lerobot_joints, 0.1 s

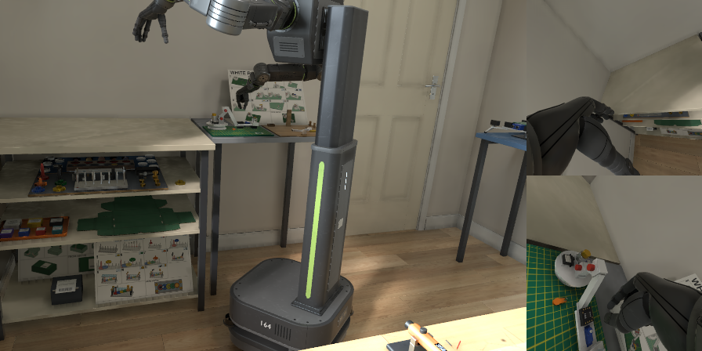R joints 14 53 -43 116 8 -69 54, 467 -279 913, 6 -19 -98, 100 -6 7, 0, tips 11 30 104, 15 49 106, 5 36 62, -8 33 55, -18 33 50. L joints -61 74 80 131 80 -76 26, 380 402 1196, 0 0 -100, -100 0 0, 81, tips 13 10 103, 18 -89 104, 3 -90 105, -11 -90 102, -24 -88 86. Torso joints 847. Base. Camera -635 1472 1205, 46 -84 -29, -86 -50 6
{"right_j1.pos": 14.0, "right_j2.pos": 53.2, "right_j3.pos": -42.5, "right_j4.pos": 115.8, "right_j5.pos": 7.8, "right_j6.pos": -68.7, "right_j7.pos": 54.5, "right_grip.pos": 0, "right_thumb_x.pos": 11.3, "right_thumb_y.pos": 30.4, "right_thumb_z.pos": 104.1, "right_index_x.pos": 15.1, "right_index_y.pos": 48.9, "right_index_z.pos": 105.8, "right_middle_x.pos": 5.3, "right_middle_y.pos": 36.5, "right_middle_z.pos": 62.5, "right_ring_x.pos": -8.1, "right_ring_y.pos": 33.5, "right_ring_z.pos": 55.1, "right_little_x.pos": -17.8, "right_little_y.pos": 32.7, "right_little_z.pos": 49.8, "left_j1.pos": -60.9, "left_j2.pos": 74.3, "left_j3.pos": 80.4, "left_j4.pos": 131.0, "left_j5.pos": 80.3, "left_j6.pos": -75.6, "left_j7.pos": 26.3, "left_grip.pos": 100, "left_thumb_x.pos": 12.6, "left_thumb_y.pos": 10.4, "left_thumb_z.pos": 103.3, "left_index_x.pos": 17.7, "left_index_y.pos": -89.1, "left_index_z.pos": 104.2, "left_middle_x.pos": 3.3, "left_middle_y.pos": -89.6, "left_middle_z.pos": 105.2, "left_ring_x.pos": -10.5, "left_ring_y.pos": -90.1, "left_ring_z.pos": 102.1, "left_little_x.pos": -23.6, "left_little_y.pos": -87.9, "left_little_z.pos": 85.7, "t1.pos": 846.6, "forward.pos": 0.0, "left.pos": 0.0, "turn_left.pos": 0.0}

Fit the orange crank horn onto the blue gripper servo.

{"right_j1.pos": 15.8, "right_j2.pos": 55.3, "right_j3.pos": -47.4, "right_j4.pos": 116.9, "right_j5.pos": 6.7, "right_j6.pos": -58.7, "right_j7.pos": 42.8, "right_grip.pos": 0, "right_thumb_x.pos": 11.6, "right_thumb_y.pos": 30.2, "right_thumb_z.pos": 104.0, "right_index_x.pos": 14.3, "right_index_y.pos": 48.8, "right_index_z.pos": 105.2, "right_middle_x.pos": 5.3, "right_middle_y.pos": 36.5, "right_middle_z.pos": 62.6, "right_ring_x.pos": -8.1, "right_ring_y.pos": 33.5, "right_ring_z.pos": 54.8, "right_little_x.pos": -17.3, "right_little_y.pos": 32.7, "right_little_z.pos": 49.1, "left_j1.pos": -60.9, "left_j2.pos": 74.3, "left_j3.pos": 80.4, "left_j4.pos": 131.0, "left_j5.pos": 80.3, "left_j6.pos": -75.6, "left_j7.pos": 26.3, "left_grip.pos": 100, "left_thumb_x.pos": 12.6, "left_thumb_y.pos": 10.4, "left_thumb_z.pos": 103.3, "left_index_x.pos": 17.7, "left_index_y.pos": -89.1, "left_index_z.pos": 104.2, "left_middle_x.pos": 3.3, "left_middle_y.pos": -89.6, "left_middle_z.pos": 105.2, "left_ring_x.pos": -10.5, "left_ring_y.pos": -90.1, "left_ring_z.pos": 102.1, "left_little_x.pos": -23.6, "left_little_y.pos": -87.9, "left_little_z.pos": 85.7, "t1.pos": 846.6, "forward.pos": 0.0, "left.pos": 0.0, "turn_left.pos": 0.0}
